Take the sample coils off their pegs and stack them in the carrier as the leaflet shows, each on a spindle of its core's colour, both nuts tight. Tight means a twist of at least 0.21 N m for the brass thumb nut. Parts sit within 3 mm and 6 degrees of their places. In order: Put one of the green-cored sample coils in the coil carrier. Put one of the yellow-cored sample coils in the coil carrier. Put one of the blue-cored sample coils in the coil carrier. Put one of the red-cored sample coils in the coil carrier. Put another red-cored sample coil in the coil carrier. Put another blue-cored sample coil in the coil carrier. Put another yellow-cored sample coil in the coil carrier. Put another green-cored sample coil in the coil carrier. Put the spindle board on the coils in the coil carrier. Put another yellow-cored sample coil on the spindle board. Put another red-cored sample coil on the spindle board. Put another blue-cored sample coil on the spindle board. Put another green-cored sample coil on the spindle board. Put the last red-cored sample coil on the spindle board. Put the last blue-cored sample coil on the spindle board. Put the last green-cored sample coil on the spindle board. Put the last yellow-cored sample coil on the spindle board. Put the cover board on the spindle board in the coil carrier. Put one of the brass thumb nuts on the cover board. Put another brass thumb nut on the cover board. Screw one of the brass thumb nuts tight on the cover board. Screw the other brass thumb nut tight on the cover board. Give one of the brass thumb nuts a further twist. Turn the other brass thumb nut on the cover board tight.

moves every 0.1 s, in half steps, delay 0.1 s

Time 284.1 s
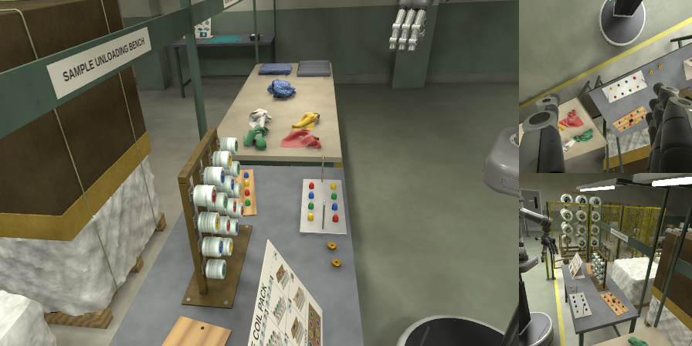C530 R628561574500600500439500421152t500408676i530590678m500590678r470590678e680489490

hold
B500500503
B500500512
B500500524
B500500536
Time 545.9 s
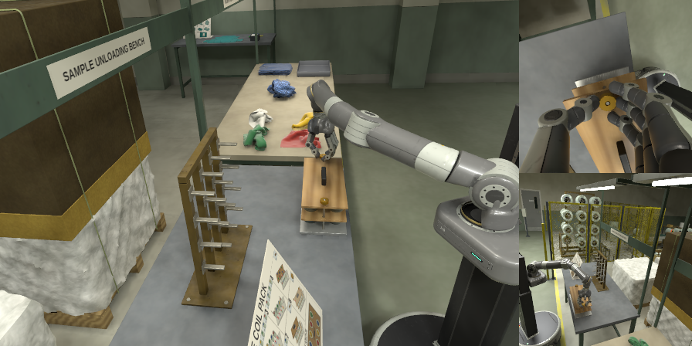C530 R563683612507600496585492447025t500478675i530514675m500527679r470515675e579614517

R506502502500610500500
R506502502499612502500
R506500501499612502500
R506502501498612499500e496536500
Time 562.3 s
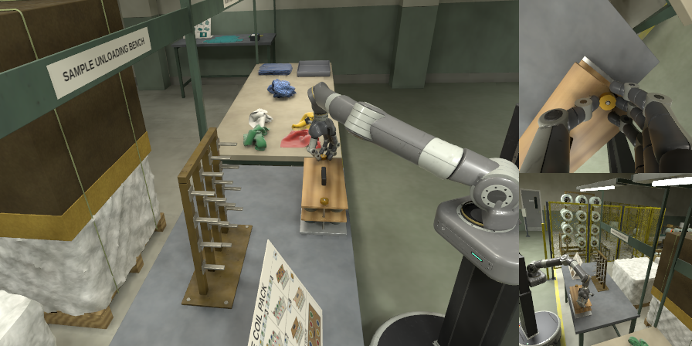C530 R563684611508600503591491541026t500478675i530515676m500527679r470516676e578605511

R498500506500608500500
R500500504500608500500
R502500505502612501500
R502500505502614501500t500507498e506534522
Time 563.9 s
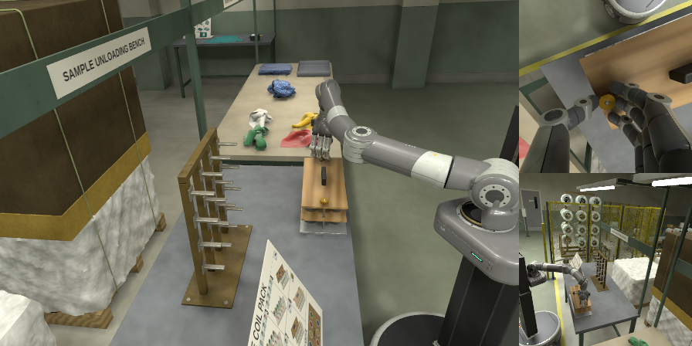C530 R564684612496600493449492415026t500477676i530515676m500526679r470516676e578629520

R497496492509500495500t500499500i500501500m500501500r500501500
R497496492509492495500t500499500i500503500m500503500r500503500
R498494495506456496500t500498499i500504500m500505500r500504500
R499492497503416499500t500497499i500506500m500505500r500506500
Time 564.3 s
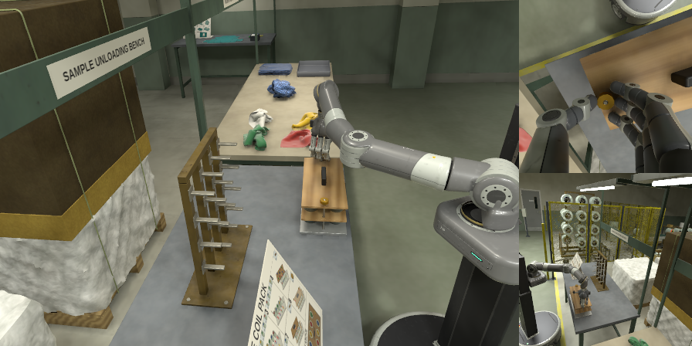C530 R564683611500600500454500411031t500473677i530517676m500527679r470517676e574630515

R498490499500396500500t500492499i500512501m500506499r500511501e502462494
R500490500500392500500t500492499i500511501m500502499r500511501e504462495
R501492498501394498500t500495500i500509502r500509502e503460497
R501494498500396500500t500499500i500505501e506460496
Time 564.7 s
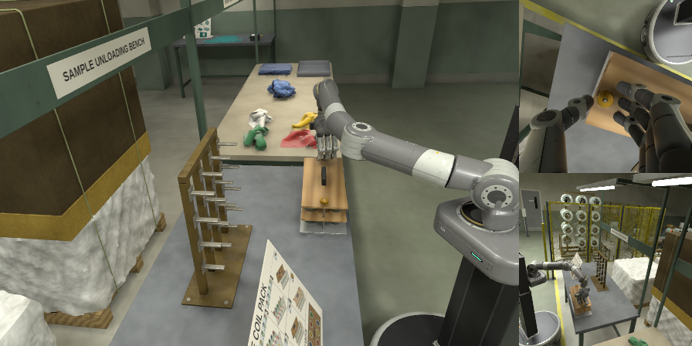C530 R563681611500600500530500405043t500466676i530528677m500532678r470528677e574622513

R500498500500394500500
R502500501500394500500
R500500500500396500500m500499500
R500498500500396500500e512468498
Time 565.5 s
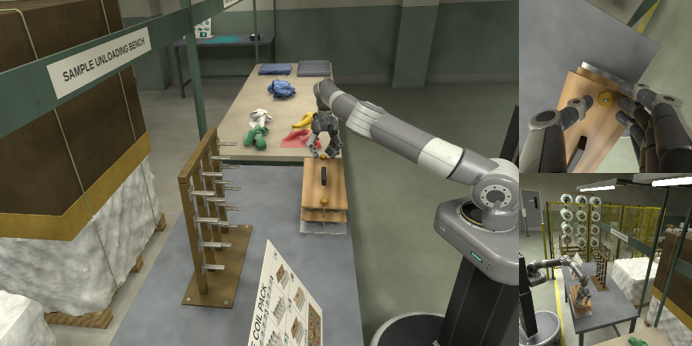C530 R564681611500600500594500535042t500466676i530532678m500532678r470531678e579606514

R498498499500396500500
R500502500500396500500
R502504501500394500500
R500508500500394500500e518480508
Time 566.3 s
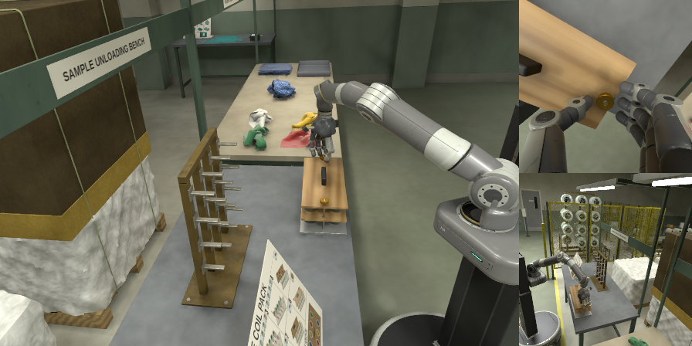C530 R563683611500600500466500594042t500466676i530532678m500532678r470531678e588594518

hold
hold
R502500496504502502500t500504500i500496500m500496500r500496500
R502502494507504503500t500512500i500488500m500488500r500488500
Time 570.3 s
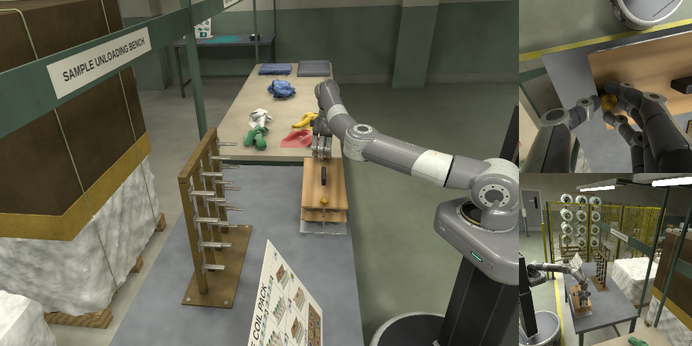C530 R564684613496600493463492408025t500481675i530507674m500529680r470507675e578627521

R500498489509502495500t500506498m500491498
R499496487511502496500t500499500m500501500
R498496488510500498500t500499500i500502500m500503500r500502500
R500498491t500500499i500504500m500505500r500504500
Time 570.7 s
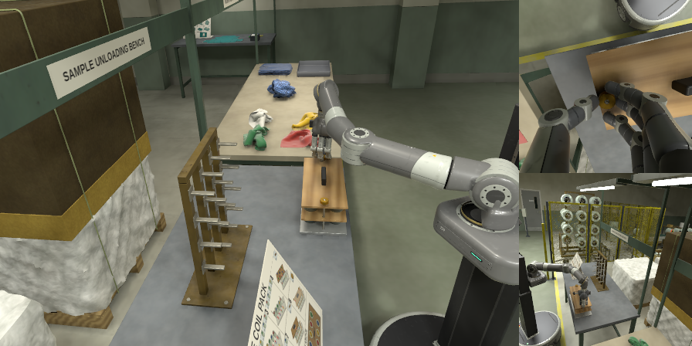C530 R563683612499600499462498408029t500476677i530507674m500528680r470507675e575629516

Rt500500499i500505500m500505500r500505500
R502498496501500498500t500495499i500515502m500507499r500516502
Rt500491499i500518503r500519503
Rt500490499i500516503m500501499r500517503
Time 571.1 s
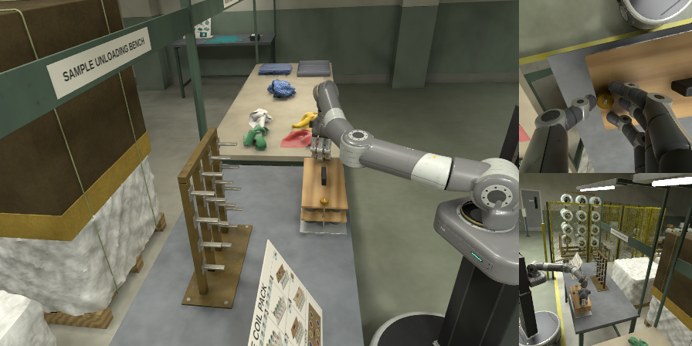C530 R563683611500600500461500408040t500471676i530517676m500535680r470517676e574629514

Rt500494499i500510502m500496499r500510501
Rt500497500i500507501m500498499r500507500
R500502500t500494500i500510500m500504499r500510500
hold
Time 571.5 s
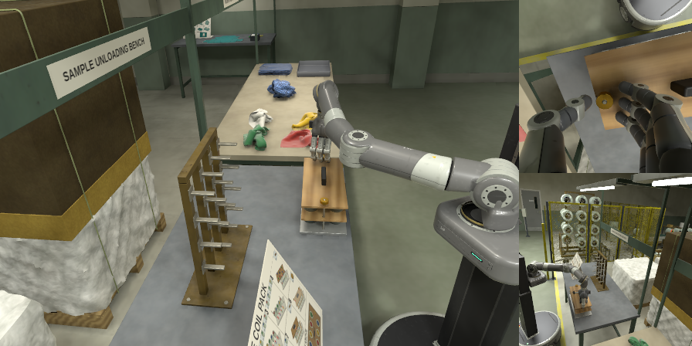C530 R563683611500600500462500408046t500464676i530531678m500534678r470532678e574629513

R500500500i500506500
R500494500t500498500
R499480497
R500464496500496500500e502484501
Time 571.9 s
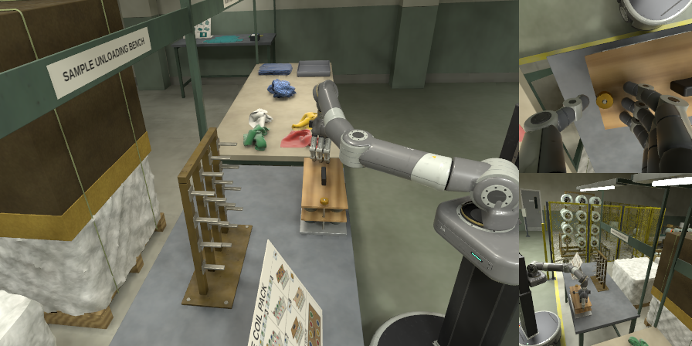C530 R563682611500600500462500408056t500459676i530538678m500539678r470538678e574629514

R501450487500484500500
R505444478500466500500
R509436460500438500500
R511434444498416499500
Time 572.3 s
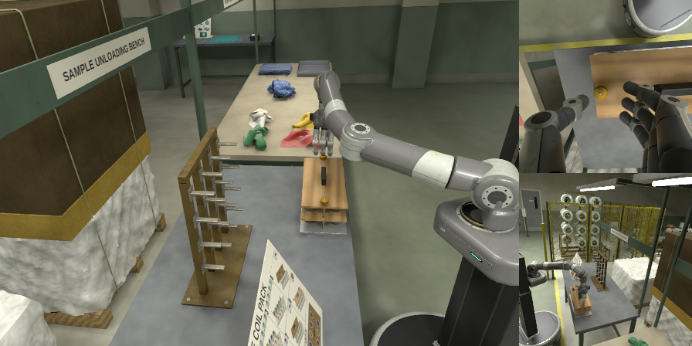C530 R564671607500600501481501402056t500459676i530538678m500539678r470539678e573622511

R511434430499404497500
R511438424499398497500e499406421
R509444423499396497500e507408423
R508450425499396497500
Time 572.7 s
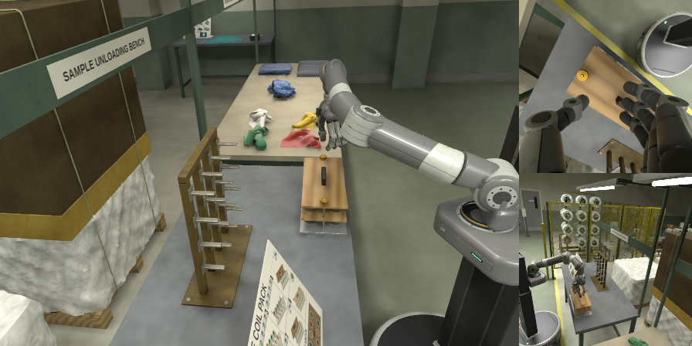C530 R566657592499600501552501415056t500459676i530538678m500539678r470539678e571602496

R508456427499396497500
R506460426499396497500
R503466427499396497500
R500470430499396497500
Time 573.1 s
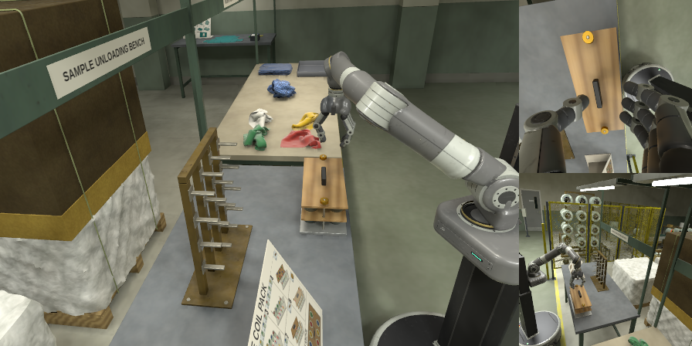C530 R568648576499600501598501478056t500459676i530538678m500539678r470539678e578581479

R496476433499396497500e558428451
R496480433499396497500e564434458
R495486437499398497500e569438467
R494490439498398499500e571442476
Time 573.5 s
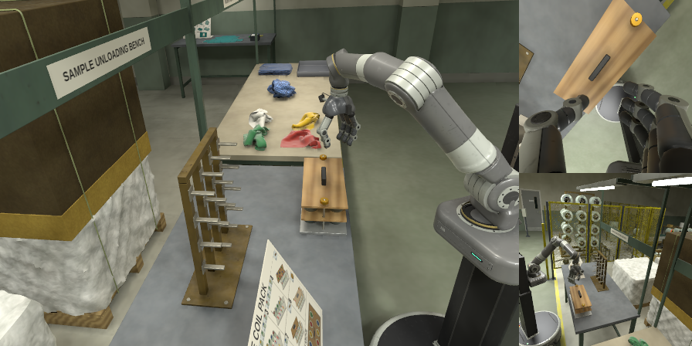C530 R567643561500600501583499556056t500459676i530538678m500539678r470539678e591564467

R492496442498398499500
R490502443498396499500
R486506446498396499500
R486510448498398499500
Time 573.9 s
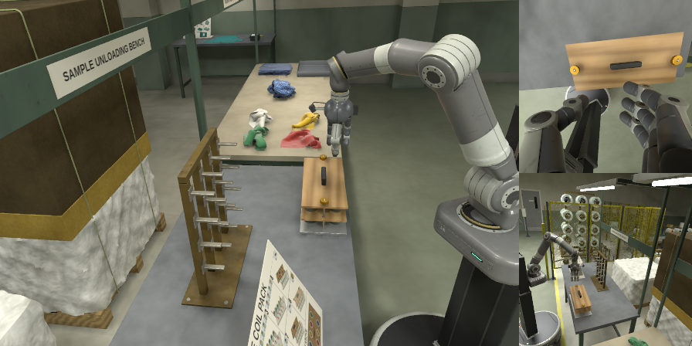C530 R565643550500600501528500596056t500459676i530538678m500539678r470539678e607552463

R484516452500398500500
R483522453500398500500
R482528457499398497500
R479534458498398499500
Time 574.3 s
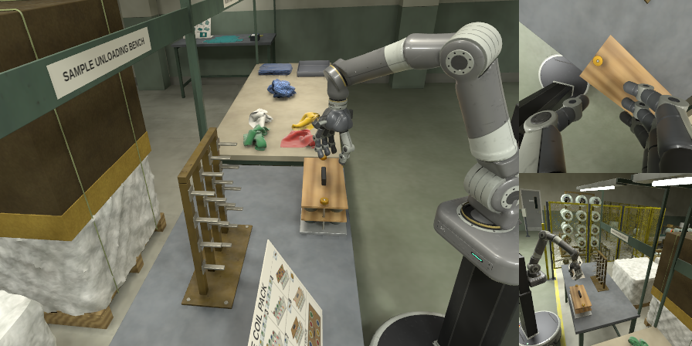C530 R561647538500600500442500581056t500459676i530538678m500539678r470539678e619546464

R477542462500398500500
R478548466500398500500e492504503
R476560470500398500500e478508506
R474570474499400502500e474512510
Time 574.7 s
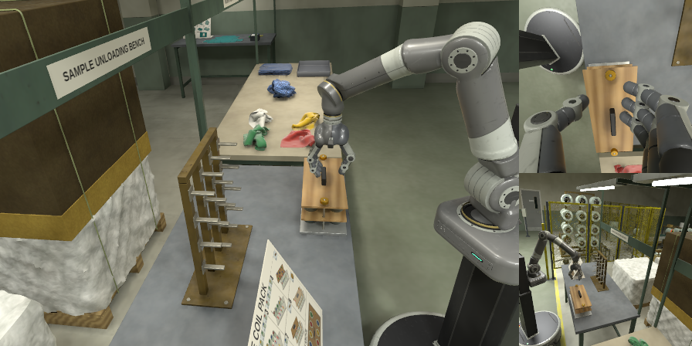C530 R556657530501600501401501516056t500459676i530538678m500539678r470539678e619546466

R480578480499408502500
R486578487500422500500
R493564495500450500500
R498544499499478502500
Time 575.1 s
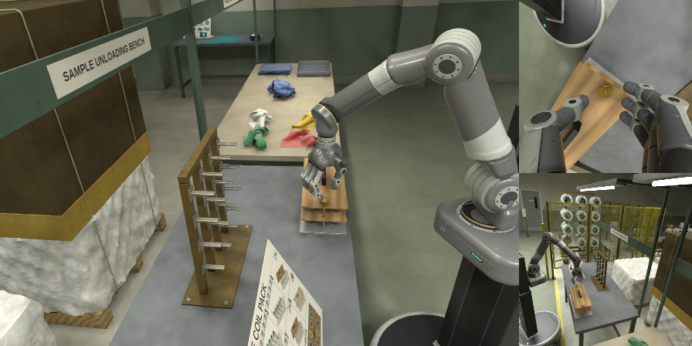C530 R552674526501600500412501452056t500459676i530538678m500539678r470539678e612550469

R502522501
hold
hold
R500498500500500500500
hold
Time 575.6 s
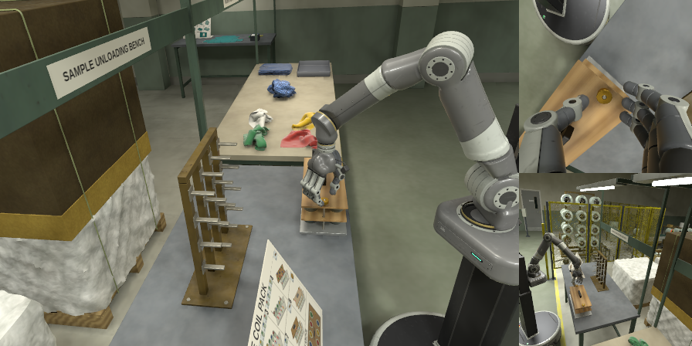C530 R552679526500600500415500448056t500459676i530538678m500539678r470539678e609551470

R500502500t500504500i500496500m500496500r500496500
R502510501500502500500t500512500i500488500m500488500r500488500
R502520501500504500500
R502522501t500512500i500488500m500488500r500488500
R500520500500504500500t500512500i500488500m500488500r500488500
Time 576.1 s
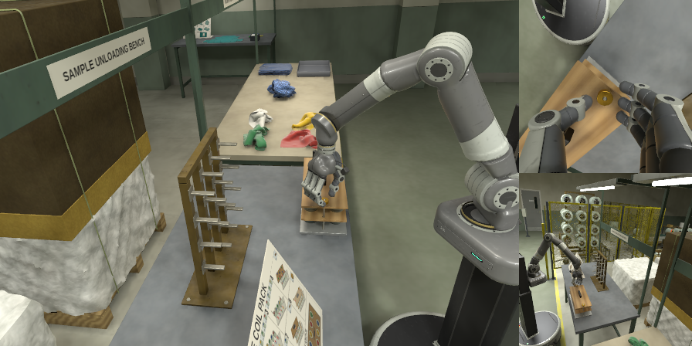C530 R552681526500600500414500449039t500467676i530530678m500530678r470530678e608552471

R500512500t500512500i500488500m500488500r500488500
R500506500501504503500t500503499i500499499m500499499r500500499
R500504500498504504500t500510496i500499498m500494497r500499498
R502506501496504505500t500518492i500496497m500489495r500496497
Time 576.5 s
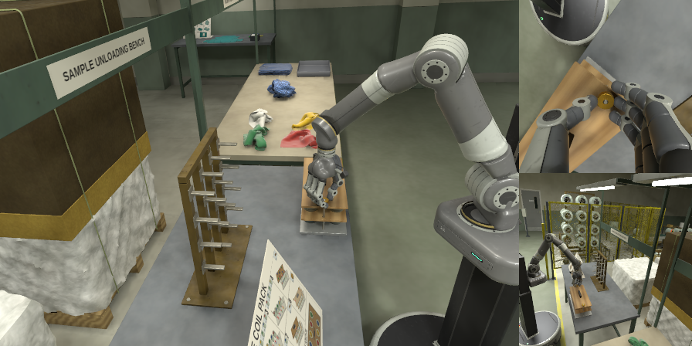C530 R552683526500600500413500451027t500474677i530518678m500524679r470518678e607553471

R504504502498504506500t500521491i500493497m500487495r500493497
R504502500497504507500t500520492i500492498m500484495r500492498
R504502500497504507500t500518493i500495499m500481495
R503502499497510507500
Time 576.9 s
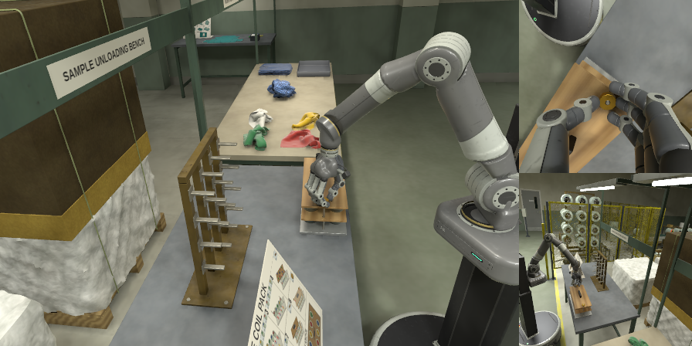C530 R553684527495600498411495454026t500479674i530513675m500528678r470514675e609552473

R503502497498544504500t500516494i500498500m500478494r500498500
R502502494499582502500t500516494m500477493
R500502491500598500500m500476493
R498502490500600500500e480508450
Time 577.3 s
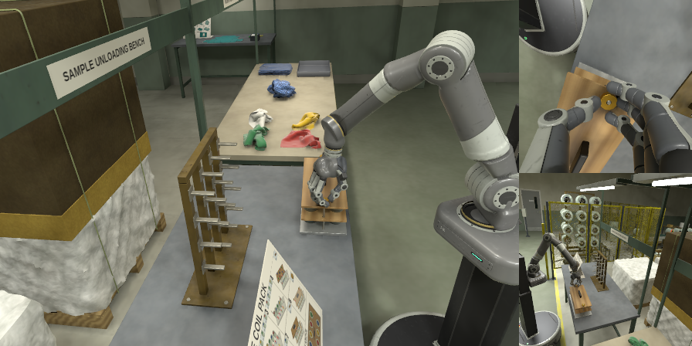C530 R554684526491600499401491486025t500480674i530510674m500529679r470510674e610551471

R497502492500602500500e472514444
R495502491500604500500
R494502493500606500500
R492502494500610500500i500499500m500475492r500499500
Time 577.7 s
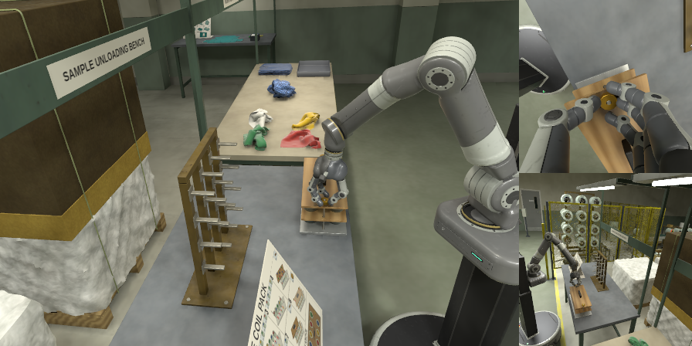C530 R554684525493600505420491559025t500480674i530509674m500529679r470510674e605554459

R491502496500610500500e451548433
R490502498500604500500e449554436
R492500499500598500500e451554446
R494502499500590500500e454554456
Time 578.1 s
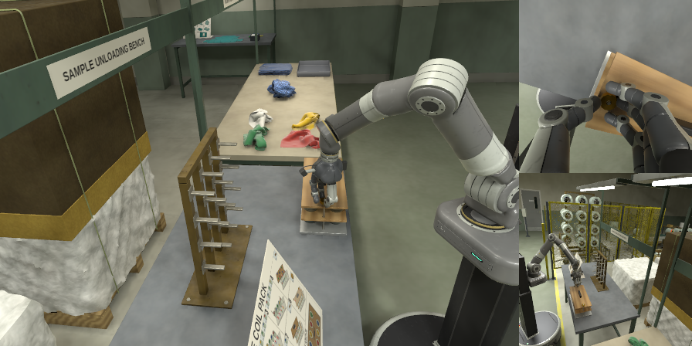C530 R553684524498600509479491597025t500480674i530509674m500529679r470509674e595563446

R495502502500584500500
R495500502500576500500
R495500502500570500500
R497500503500564500500
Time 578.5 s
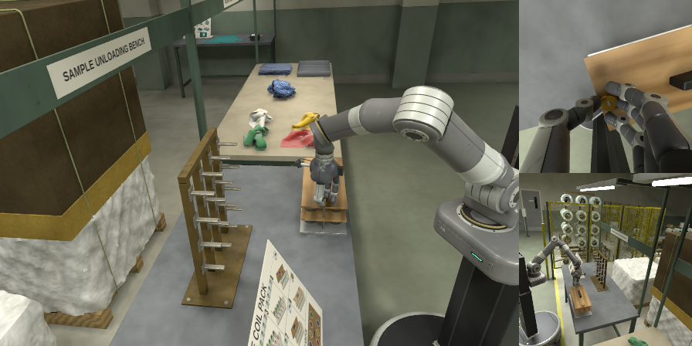C530 R551684525504600508550491586024t500481674i530509674m500529679r470509674e586574438

R497500501499560502500t500515495i500499500m500474491r500499500
R499500502499556502500
R499500502500552500500
R498502504500552500500
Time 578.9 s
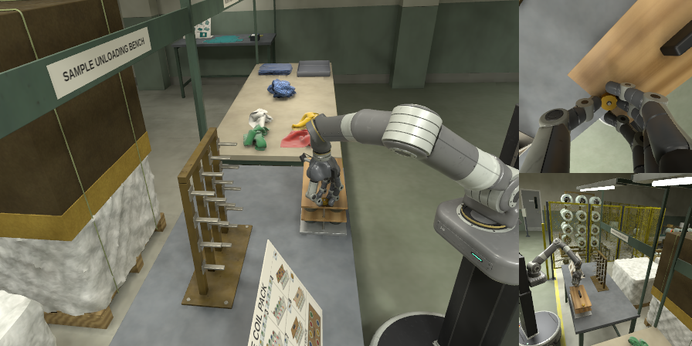C530 R551684525507600505583491555024t500481674i530508674m500529679r470509674e581582435

R498502504498552499500i500499500m500472491r500499500
R498502504498554499500
R500502500500554500500e480536496
R500500496499552502500
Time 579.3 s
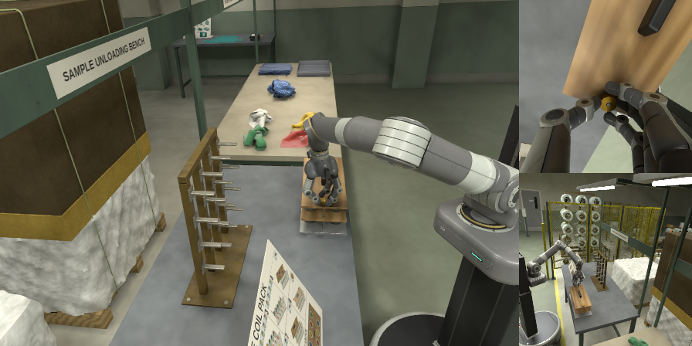C530 R550684526509600502597491524025t500481675i530507674m500529679r470508674e576588435

R501500498500552500500
R499500502500552500500
R499500502500552500500
R501500503499554502500
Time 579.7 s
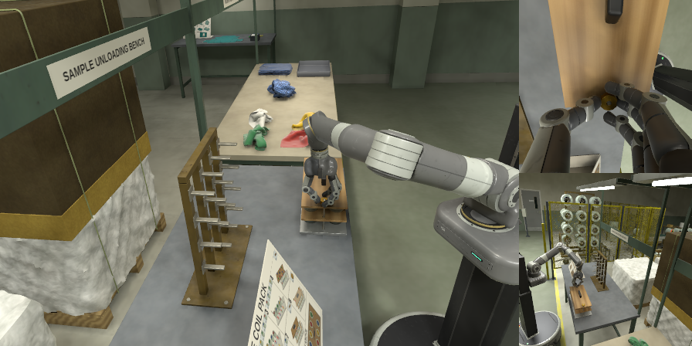C530 R550684526509600499598491484025t500481675i530507674m500529680r470508674e573595435

R501500507500546500500
R502500505500526500500t500516494i500499500m500471490r500499500
hold
hold
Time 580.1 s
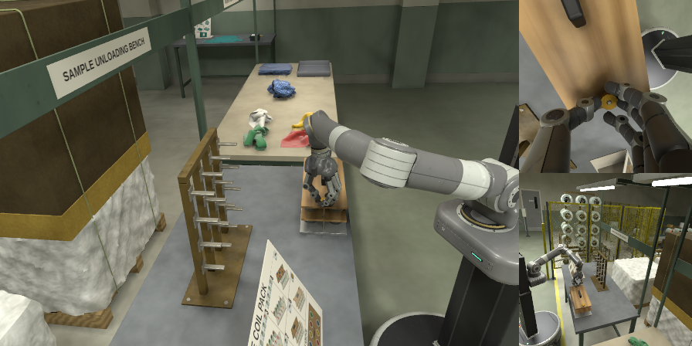C530 R550684526508600496586492450024t500481675i530507674m500529680r470507674e571600435

R504500500503500503500t500510497m500481495
R508498497505500509500t500502499m500495499
R511496496505502509500t500499500i500502500m500501500r500502500
R511498496505502509500t500499499i500503500m500503500r500503500
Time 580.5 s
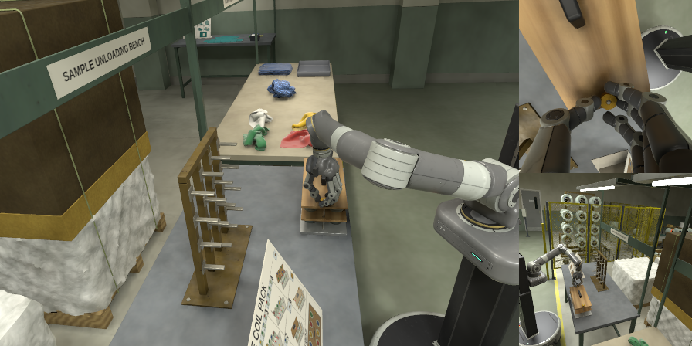C530 R551684526504600498587495451026t500479676i530506674m500528680r470507674e572599433

Rt500499499i500505500m500505500r500505500
R506498501t500498499i500509501m500506500r500509501
Rt500491499i500519503m500508499r500518503
Rt500489499i500518503m500503498r500518503
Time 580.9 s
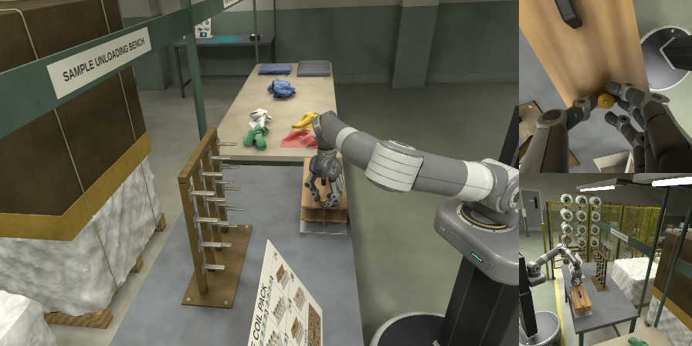C530 R552683526500600500587500450034t500474676i530510674m500532680r470510674e573599430

Ri500514503m500498499r500514503
Rt500497500m500495499
R498502499i500504501
R499502497i500502500r500502500
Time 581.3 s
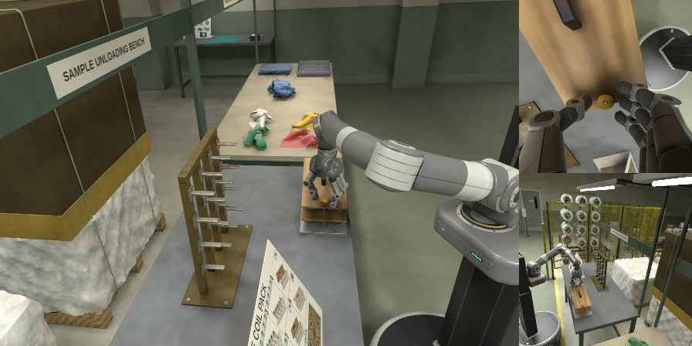C530 R552683526500600500586500450046t500465675i530529678m500534678r470530678e573599430

hold
hold
hold
Rt500491501i500510500m500509500r500509500
R500502500t500488500i500513500m500512500r500513500
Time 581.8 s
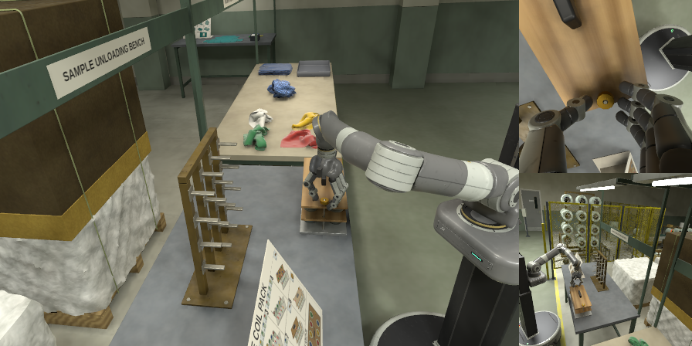C530 R552683526500600500586500450043t500465675i530531678m500532678r470532678e573599430

R500500500t500489500r500511500
R500496500
R503480499
R505462498500496500500
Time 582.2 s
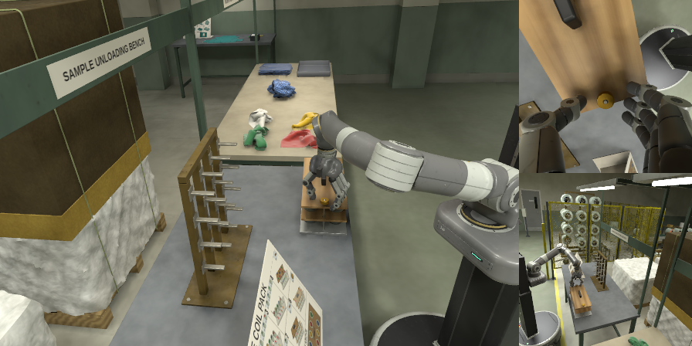C530 R552683526500600500586500450065t500454676i530543678m500543678r470543678e573599430

R509442493500480500500e525458493
R514436489500462500500
R511456490500444500500
R504484495500432500500
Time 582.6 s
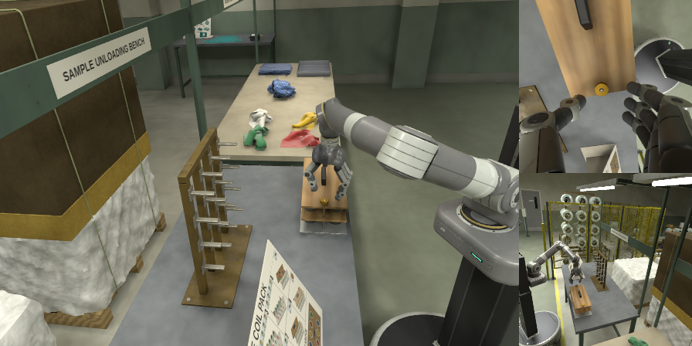C530 R554671524500600501595500469066t500454676i530544678m500543678r470544678e578590429

R496504505498434499500
R489512510498442499500
R488504512500460500500
R490492509502476501500
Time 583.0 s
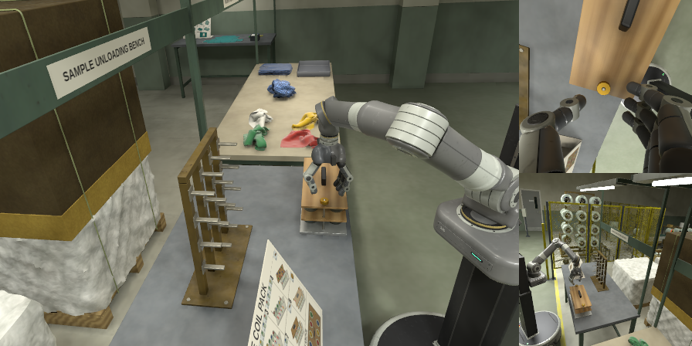C530 R553672525500600499599500516066t500454676i530544678m500543678r470544678e583579434

hold
R498498499500498500500
R500500500
hold
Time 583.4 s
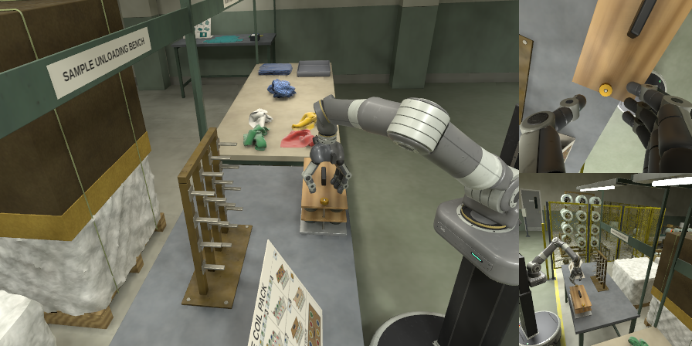C530 R552670526500600500597500523066t500454676i530544678m500543678r470544678e584578435

hold
hold
Rt500498501i500505501m500503501r500505501
Rt500486504i500519502m500514503r500519502
Rt500470504i500554495m500526503r500554495
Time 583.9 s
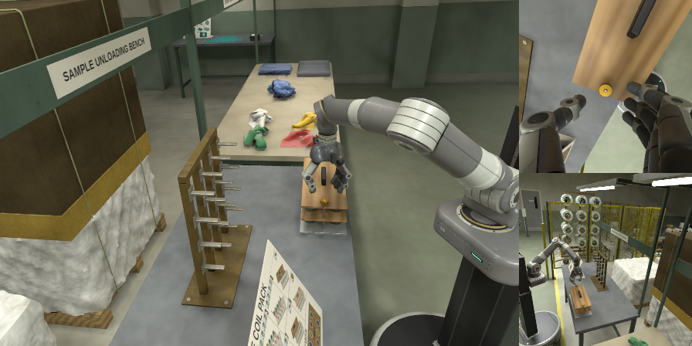C530 R552670526500600500597500523067t500453676i530545678m500544678r470545678e584577435

Rt500459500i500563486m500538500r500563486
Rt500467497i500549484m500533497r500549484
Rt500481496i500526486m500521496r500526486
Rt500492498i500513491r500513491
